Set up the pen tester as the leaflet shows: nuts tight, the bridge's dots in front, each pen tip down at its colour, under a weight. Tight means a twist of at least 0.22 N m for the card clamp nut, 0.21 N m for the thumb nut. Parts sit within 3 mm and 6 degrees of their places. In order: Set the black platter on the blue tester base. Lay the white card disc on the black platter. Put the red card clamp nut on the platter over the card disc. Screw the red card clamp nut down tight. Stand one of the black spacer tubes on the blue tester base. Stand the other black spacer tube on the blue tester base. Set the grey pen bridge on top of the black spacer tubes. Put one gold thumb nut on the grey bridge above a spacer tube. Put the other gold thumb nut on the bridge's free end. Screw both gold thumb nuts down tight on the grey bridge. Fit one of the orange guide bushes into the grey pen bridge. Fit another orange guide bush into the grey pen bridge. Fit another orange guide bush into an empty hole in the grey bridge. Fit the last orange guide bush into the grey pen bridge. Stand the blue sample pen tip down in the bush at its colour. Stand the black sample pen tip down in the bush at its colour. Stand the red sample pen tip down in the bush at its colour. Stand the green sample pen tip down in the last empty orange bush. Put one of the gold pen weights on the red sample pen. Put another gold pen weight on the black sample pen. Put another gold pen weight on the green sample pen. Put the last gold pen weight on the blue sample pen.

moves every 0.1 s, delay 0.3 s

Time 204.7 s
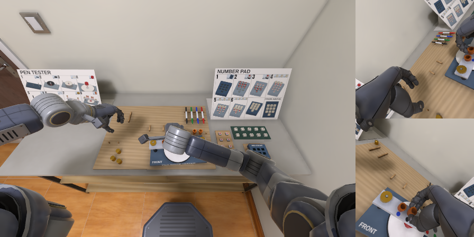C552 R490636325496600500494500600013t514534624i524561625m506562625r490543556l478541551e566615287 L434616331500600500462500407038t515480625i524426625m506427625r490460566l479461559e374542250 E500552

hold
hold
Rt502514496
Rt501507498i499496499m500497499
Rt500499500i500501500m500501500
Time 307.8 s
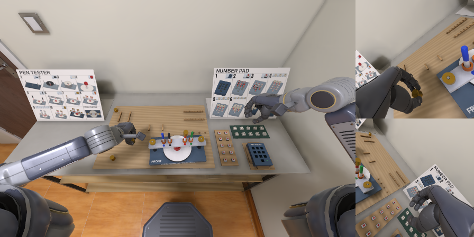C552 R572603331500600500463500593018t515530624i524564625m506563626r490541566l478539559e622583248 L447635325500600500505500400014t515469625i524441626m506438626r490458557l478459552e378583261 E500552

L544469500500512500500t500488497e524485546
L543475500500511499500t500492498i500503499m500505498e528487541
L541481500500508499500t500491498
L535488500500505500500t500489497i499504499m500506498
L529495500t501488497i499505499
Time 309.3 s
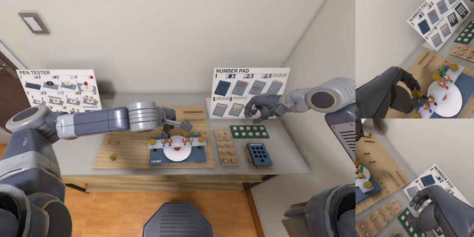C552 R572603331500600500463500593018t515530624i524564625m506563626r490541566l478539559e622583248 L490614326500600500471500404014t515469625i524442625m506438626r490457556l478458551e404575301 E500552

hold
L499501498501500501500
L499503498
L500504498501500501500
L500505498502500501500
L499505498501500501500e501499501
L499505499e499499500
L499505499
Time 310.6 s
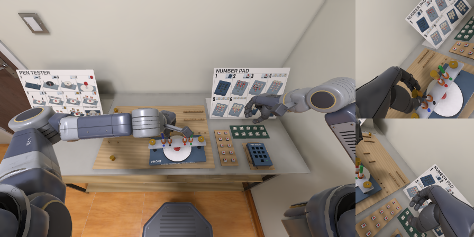C552 R572603331500600500463500593018t515530624i524564625m506563626r490541566l478539559e622583248 L490618325498600501471501404014t515469625i524441625m506438626r490457556l478458551e405576302 E500552

L501504499
L500504499
L498503499
L497502499
L498501499
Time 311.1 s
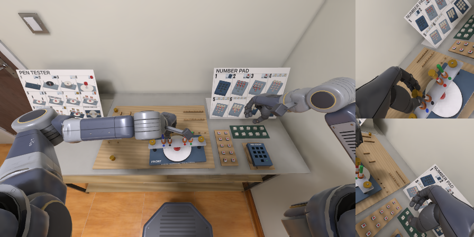C552 R572603331500600500463500593018t515530624i524564625m506563626r490541566l478539559e622583248 L491621325498600501471501404014t515469625i524441625m506438626r490457556l478458551e405578301 E500552

Lt499492498
hold
hold
hold
Lt500494499i500502500m500503499
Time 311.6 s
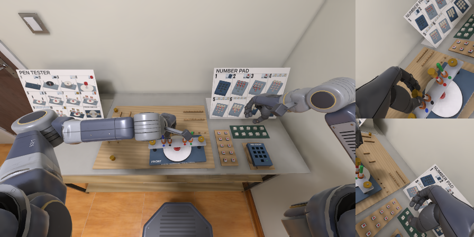C552 R572603331500600500463500593018t515530624i524564625m506563626r490541566l478539559e622583248 L490622325498600502471501404014t515469625i524442625m506438626r490457556l478458551e405578301 E500552

Lt500499500i500501500m500501500
Lt500501500i500499500m500499500
Lt500502500i500497500m500498500
Lt500503500i500496500m500496500
Lt500505500i500493500m500495500r500500501l500500501
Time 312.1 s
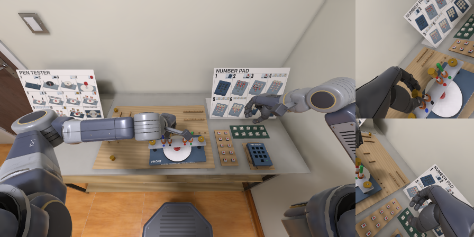C552 R572603331500600500463500593018t515530624i524564625m506563626r490541566l478539559e622583248 L490622326498600502471501404015t514470625i524441626m506438626r490457556l478458551e405578301 E500552

Lt501507500i500490500m500493500r500500503l500502504
Lr500501503l500501503
Lt501502499m500497499r500502506l501502505
Lr500501504l500500503
Lr499500504l500500503
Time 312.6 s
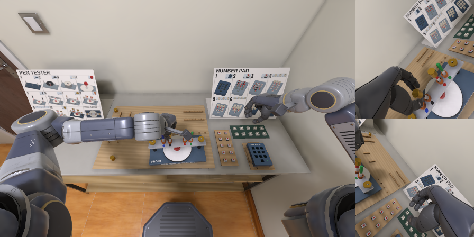C552 R572603331500600500463500593018t515530624i524564625m506563626r490541566l478539559e622583248 L490622325498600502471501404028t514476625i524433626m506431626r490457557l478459552e404578301 E500552

Lm501500500r500500502l500500502
L499499499r500500502
L499496499r500500502
L499491499l500501501
L500486499r500501501
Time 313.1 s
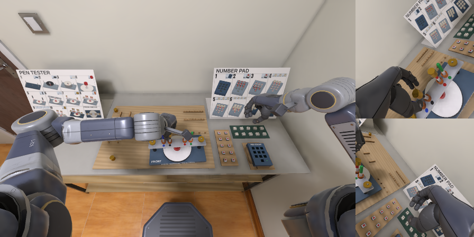C552 R572603331500600500463500593018t515530624i524564625m506563626r490541566l478539559e622583248 L490622325498600502471501404034t515478624i524429626m506429625r490459564l478460558e404578301 E500552

L497485498r500501501
L487488497l501500501e488491494
L475492495e475493483
L462498493e462499468
L453507492500501500500e455503453
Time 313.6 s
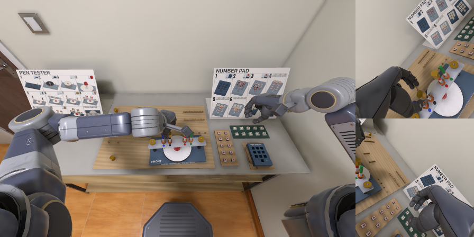C552 R572603331500600500463500593018t515530624i524564625m506563626r490541566l478539559e621583248 L489617325498600502471501404034t515478624i524429626m507429625r490460566l478461559e404576301 E500552

L451518492e455507442
L452526492499501499500e462508435
L453529491499502499500e468504431
L453529492500502500500e476498433
L453529492500502500500
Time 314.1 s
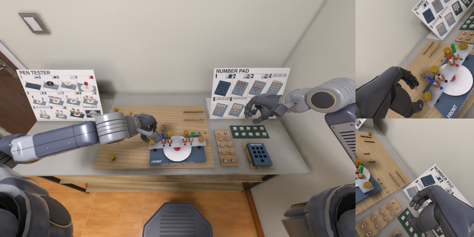C552 R572603331500600500463500593018t515530624i524564625m506563626r490541566l478539559e622583248 L467621322499600502470501405034t515478624i524429626m507429625r490460566l479461560e385576282 E500552

L452529492
L452529492499501500500
L453528492499502500500
L456527493e497476476
L461524494e497476486
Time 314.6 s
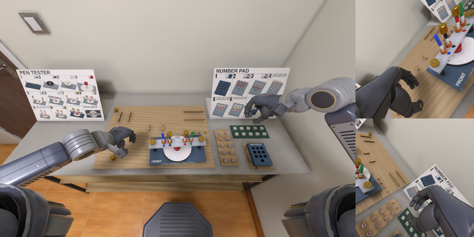C552 R572603331500600500463500593018t515530624i524564625m506563626r490541566l478539559e622583248 L442637318499600501467500406034t515478624i524429626m507429625r490460566l479461560e373575246 E500552

L467521495e498481494
L475517495e499486500
L483513496e499492500
L490509498e500499502
L496505499e500502501
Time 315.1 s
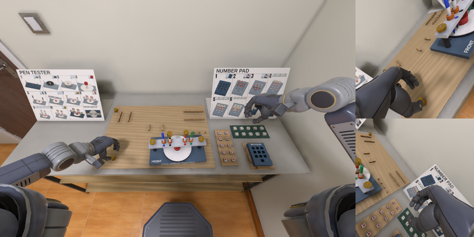C552 R572603332500600500463500593018t515530624i524564625m506563626r490541566l478539559e622583248 L421651315500600500466500406034t515478624i524429626m507429625r490460566l479461560e372563234 E500552

Le500501501
hold
hold
hold
hold
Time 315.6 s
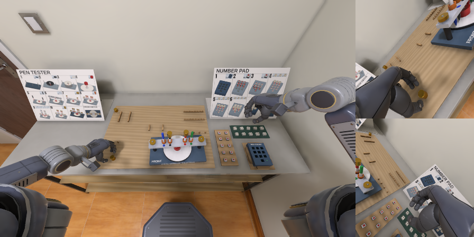C552 R572603332500600500463500593018t515530624i524564625m506563626r490541566l478539559e622583248 L417654315499600500466500406034t515478624i524429626m507429625r490460566l479461560e372562234 E500552

L502499499
hold
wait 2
L501507499
L501514499
L501515499
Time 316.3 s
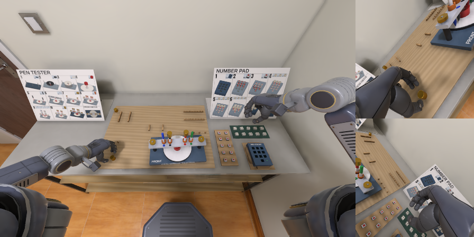C552 R572603332500600500463500593018t515530624i524564625m506563626r490541566l478539559e622583248 L417654314499600500466500406034t515478624i524429626m507429625r490460566l479461560e372562234 E500552

L500511499
L500506499
hold
hold
hold
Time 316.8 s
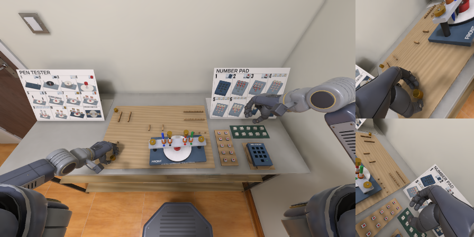C552 R572603332500600500463500593018t515530624i524564625m506563626r490541566l478539559e622583248 L418660314500600500466500406034t515478624i524429626m507429625r490460566l479461560e372568234 E500552

Lt500496500i500506499m500505500
hold
Li500506500m500505500
Lt500497500i500504500m500505500
Lt500497500i500504500m500505500
Lt500497500i500505500m500505500
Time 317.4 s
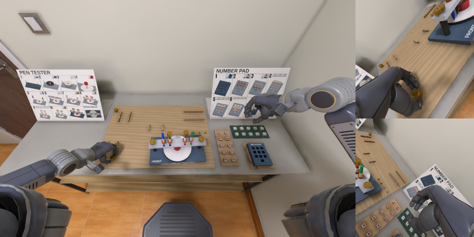C552 R572603332500600500463500593018t515530624i524564625m506563626r490541566l478539559e622583248 L418661314499600500466500406026t515474624i524434625m507433625r490460566l479461560e372569234 E500552

Lt500497500i500504500m500505500
Lt500499500i500505500m500501500
Li500501500m500501500
Lt500494498i499502499m499503498r500500498l500500499
Lt501490497i499503498m499505497r500500497l500500497
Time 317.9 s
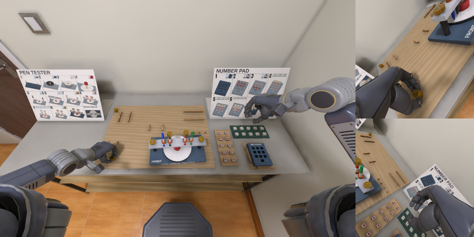C552 R572603332500600500463500593018t515530624i524564625m506563626r490541566l478539559e622583248 L418661314499600500466500406017t515472624i524440626m507439626r490460566l479461560e372569234 E500552

Lt501492498m500504498r500500497l501500497
L500498500t500493499i499504499m500504499r500500497l501500497
L501496500r500500497
L501492499t500492498r500500497l500500498
L500488499r500500497l500500498
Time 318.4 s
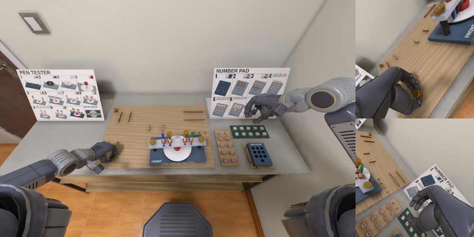C552 R572603332500600500463500593018t515530624i524564625m506563626r490541566l478539559e622583248 L418661314499600500466500406015t516470624i524441625m506440625r490460563l479461557e372569234 E500552

L503484500l500499498
L511481500m500505498r500499497l500499498
L521478501t500491498l500499498
L531475503l500499498
L538473505500499499500i499504499r500499499
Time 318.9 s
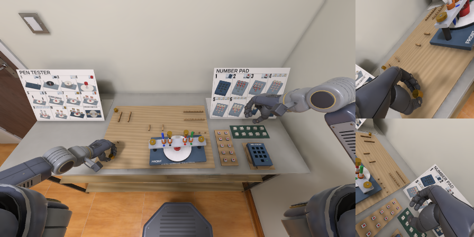C552 R572603332500600500463500593018t515530624i524564625m506563626r490541566l478539559e622583248 L419655315499600500466500406015t515470624i523441625m506440625r490460559l479460554e372565234 E500552

L542472505500498499500l500499499
L543472505500498500500i499505498r499499499
L543472505500497500500t500490497r499499499
L543472505500497500500t500489497r500499499
L543472505500497500500r500499499e512512556
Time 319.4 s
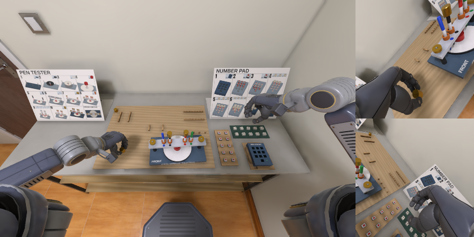C552 R572603332500600500463500593018t515530624i524564625m506563626r490541566l478539559e622583248 L438641317500600500467500405015t515470624i523441625m506440625r490459557l478459551e373573237 E500552

L543472505500497500500m500506498e517507562
L543472504500497500500e523504565
Re501497499 L543472504500497500500e530499566
L543472504e537494563
L544474505501498500500e543491559
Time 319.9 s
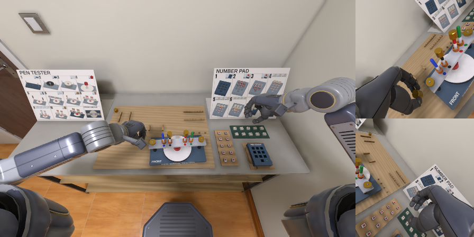C552 R572603331500600500463500593018t515530624i524564625m506563626r490541566l478539559e622583248 L461626320500600500473500404015t515470624i523441625m506440625r490457556l478458551e378581264 E500552

L545478505501497500500e548490554
L547485505500497500500e552490547
L549494505e554493538
L548499505500499500500e551496529
L544501504e547498521
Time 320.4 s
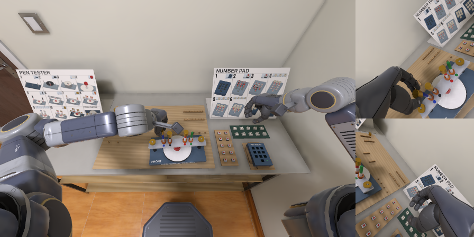C552 R572603331500600500463500593018t515530624i524564625m506563626r490541566l478539559e622582248 L485612323500600500478500402015t515470624i523441625m507440626r490457556l478458551e399578297 E500552

L538502503501499500500e541499515
L530502503e532498510
L522503503e521499506
L513505501
L506505500
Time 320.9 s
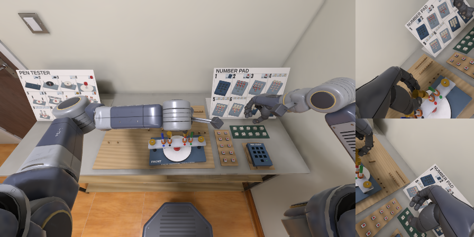C552 R572603331500600500463500593018t515530624i524564625m506563626r490541566l478539559e622582247 L509612326499600500481500402015t515470624i523441625m507440626r490457556l478458551e426576312 E500552

hold
L499500499500500499500
hold
hold
hold
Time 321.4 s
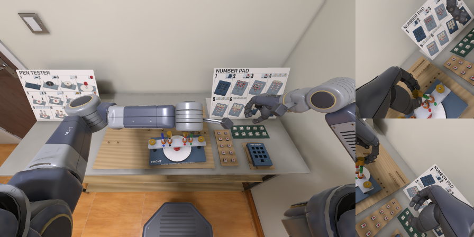C552 R572603331500600500463500593018t515530624i524564625m506563626r490541566l478539559e622582247 L515614327499600500481500402015t515470624i523441625m507440626r490457556l478458551e433576313 E500552

hold
L498499499
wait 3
L499500499500500501500
L500502499499500502500
L501504500498500503500
L501505500
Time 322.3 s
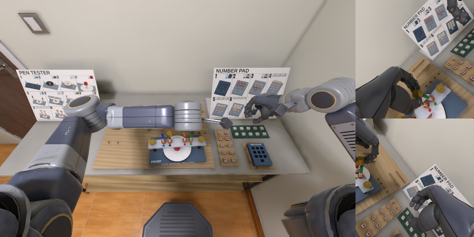C552 R572603331500600500463500593018t515530624i524564625m506563626r490541566l478539559e622582247 L514614327500600500481500402015t515470624i523441625m507440626r490457556l478458551e432576313 E500552

L500505499500500501500i500504499m499506497
L499505499
L499505499
L499505499
L499505499
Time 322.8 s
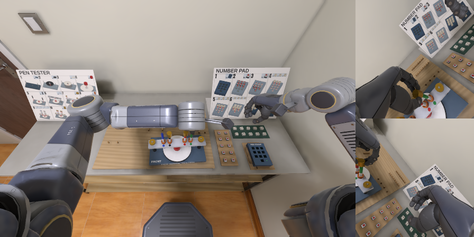C552 R572603331500600500463500593018t515530624i524564625m506563626r490541566l478539559e622582247 L515617327496600498481498402015t515470624i524441625m506440625r490457556l478458551e434576313 E500552

L498504499
L496503499
L496503499
L497504499
L499504499
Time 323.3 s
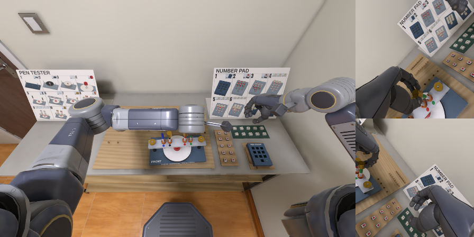C552 R572603331500600500463500593018t515530624i524564625m506563626r490541566l478539559e622582247 L515620327496600498481498402014t515470624i524441625m506440625r490457556l478458551e434578313 E500552

L500503499
L501502499
hold
hold
hold
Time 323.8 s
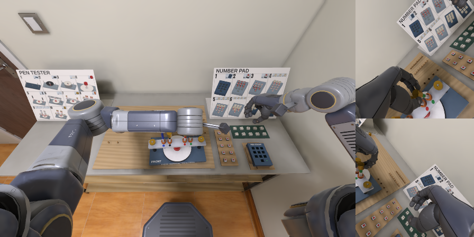C552 R572603331500600500463500593018t515530624i524564625m506563626r490541566l478539559e622582247 L514622327496600498481498402014t515470624i524441625m506440625r490457556l478458551e433579312 E500552

hold
Lt500494499i499502500m500503499
Lt500499500i500501500m500501500
Lt500501500i500499500m500499500
Lt500502500i500497500m500497500
Lt500503500i500496500m500496500
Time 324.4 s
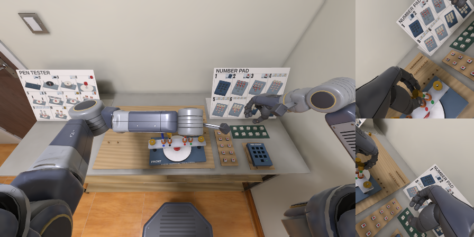C552 R572603331500600500463500593018t515530624i524564625m506563626r490541566l478539559e622582247 L514622328496600498481498402014t515470624i524441625m506440625r490457556l478458551e433579312 E500552

Lt500507500i500490500m500491500r500501502l500501501
Lt500506500i500491500m500492500r500501504l500502504
Lt500503500r500502507l500501503
Lr500501506l501501505
Li500499500m501499500
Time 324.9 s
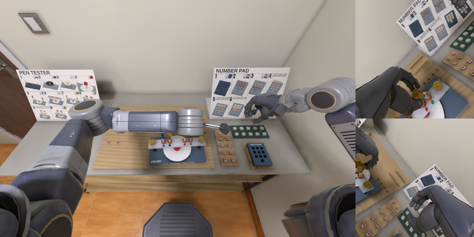C552 R572603331500600500463500593018t515530624i524564625m506563626r490541566l478539559e622582247 L514622328496600498481498402025t515475624i524436625m506434625r490458556l478459551e433579312 E500552

L499498499r500500502l500500503
L499495499r500500502l500500502e500494502
L499490499r500500502
L499486499
L495485501l501500501
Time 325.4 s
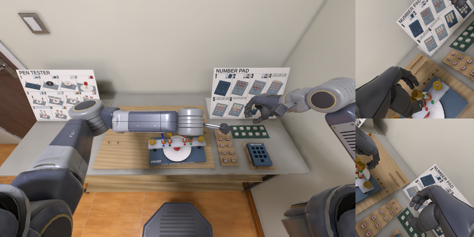C552 R572603331500600500463500593018t515530624i524564625m506563626r490541566l478539559e622582247 L514622328496600498481498402034t515478624i524429625m506429625r490459564l478460557e433579312 E500552

L487487505
L477491512
L466495518e466497491
L458501522500500501500e460498487
L455509524e459503482
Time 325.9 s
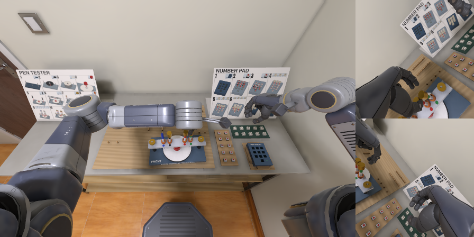C552 R572603331500600500463500593018t515530624i524564625m506563626r490541566l478539559e622582248 L512616329496600498481498402034t515478624i524429625m507428625r490459566l479461559e431576313 E500552

L455514524501500501500e461506479
L455515524501500502500e464506478
L456516524501500502500e468507477
L456516525501499502500e471506477
L455516525501499502500e475504478
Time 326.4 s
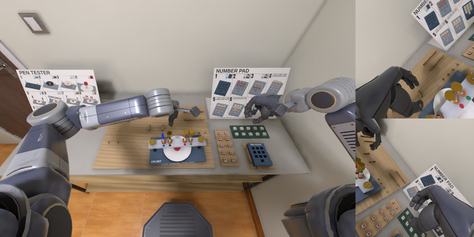C552 R572603331500600500463500593018t515530624i524564625m506563626r490541566l478539559e622582247 L493617340495600498481497402034t515478624i524429625m507428625r490459566l479461559e410576305 E500552

L455516524501500502500e479502480
L456516524501500502500e481502481
L456516524501500502500e485502483
L456515524501500502500e488503485
L456515524502500502500e491502488
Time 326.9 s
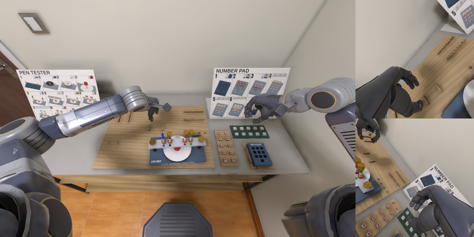C552 R572603331500600500463500593018t515530624i524564625m506563626r490541566l478539559e622582247 L467627355491600500481498402034t515478624i524429625m507428625r490459566l479461559e396579293 E500552

L456516524502499502500e493501491
L456516524501499502500
L455516524501500502500
L456515525501500502500
L456515524e502501502
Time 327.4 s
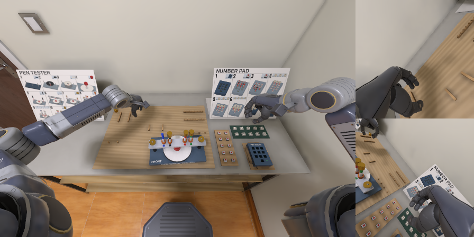C552 R572603331500600500463500593018t515530624i524564625m506563626r490541566l478539559e622582247 L443636369487599501482499402034t515478624i524429625m507428625r490459566l479461559e389580286 E500552

L457515524502500501500e504501505
L458515524502500502500
L460514522
L465512519
L472511515
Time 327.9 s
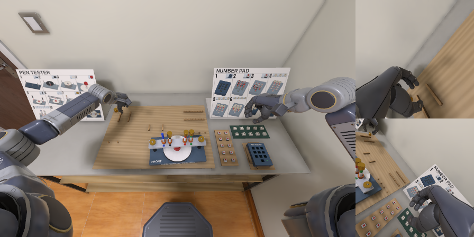C552 R572603331500600500463500593018t515530624i524564625m506563626r490541566l478539559e622582247 L418645383484599502482499402034t515478624i524429625m507428625r490459566l479461559e390581285 E500552

L479510511
L486508507
L492505504
L497502501
hold
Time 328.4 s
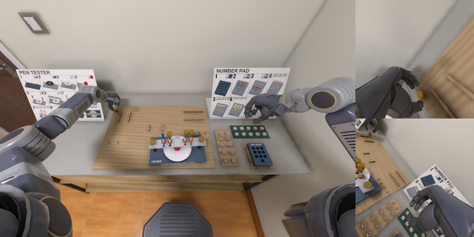C552 R572603331500600500463500593018t515530624i524564625m506563626r490541566l478539559e622582247 L401652393483599503482500402034t515478624i524429625m507428625r490459566l479461559e396584291 E500552

hold
hold
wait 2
L502499499
hold
hold
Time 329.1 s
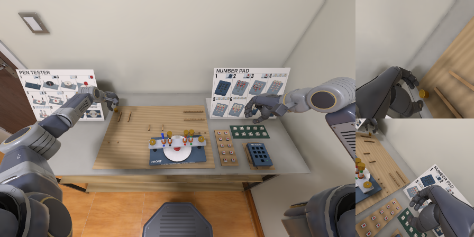C552 R572603331500600500463500593018t515530624i524564625m506563626r490541566l478539559e622582247 L399654394483598503482500402034t515478624i524429625m507428625r490459566l479461559e398585292 E500552

hold
L500507498
L500514498
L501515498
L500510499
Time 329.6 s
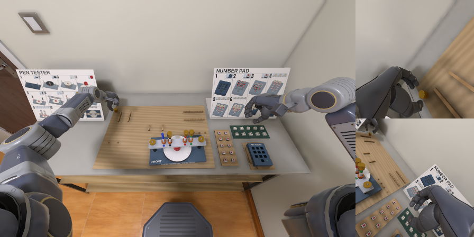C552 R572603331500600500463500593018t515530624i524564625m506563626r490541566l478539559e622582247 L399654395483598503482500402034t515478624i524429625m507428625r490459566l479461559e398585292 E500552

L500505499
hold
hold
hold
Lt500495500i500505500m500505500
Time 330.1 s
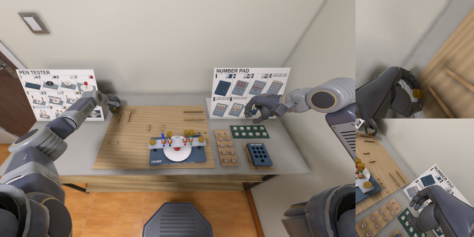C552 R572603331500600500463500593018t515530624i524564625m506563626r490541566l478539559e622582247 L399660394483599503482500402034t515478624i524429625m507428625r490459566l479461559e400588292 E500552

hold
Lt500495500i500505500m500505500
Lt500495500i500506500m500505500
Lt500496500i500505500m500505500
Lt500496500i500506500m500506500
Lt500496500i500506500m500501500
Lt500499500i499502500m500502500
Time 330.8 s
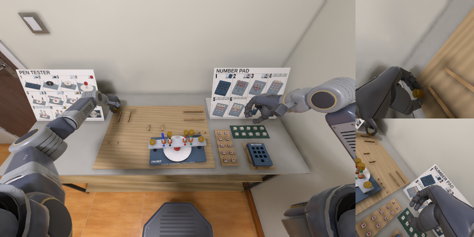C552 R572603331500600500463500593018t515530624i524564625m506563626r490541566l478539559e622582247 L399660394483598503482500402021t515472624i524436626m507435625r490459566l479461559e400588293 E500552

L500500498t501494498i499502499m499504498
Lt501491497i499503498m499506497r500500497l500500497
L500499499
L500496499m500504498r500500497
L500491499r500500497l501500498
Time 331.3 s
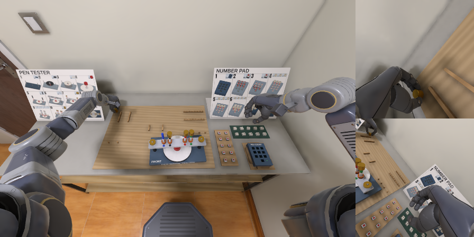C552 R572603331500600500463500593018t515530624i524564625m506563626r490541566l478539559e622582247 L399660394483598503482500402016t515470625i524440626m507437626r490459566l479461559e400588293 E500552

L500487499t500492498l501499498e495491501
L504484496r500500497l500499498
L510481491
L520481483r500499497l500500498
L529481474500499500500
